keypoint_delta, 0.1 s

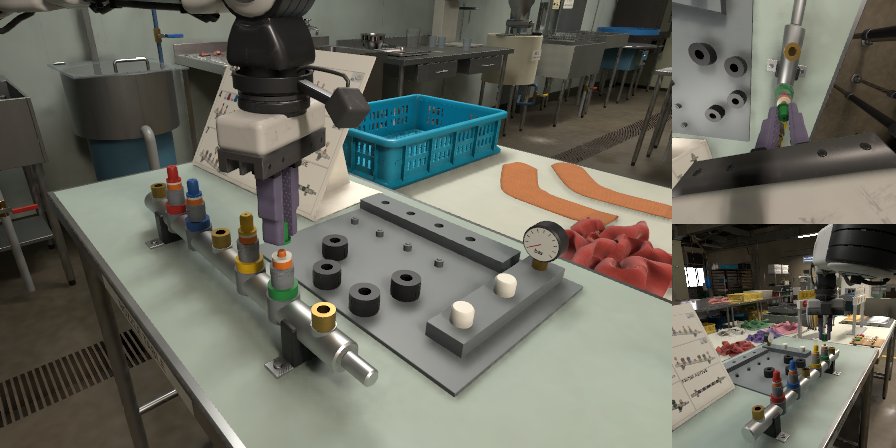R -55 206 406, -1 100 0, -44 0 -90, 14. Base. Camera 351, 0 45 89, 100 -1 0

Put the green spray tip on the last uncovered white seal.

R500504500498500496502500504 B500500500
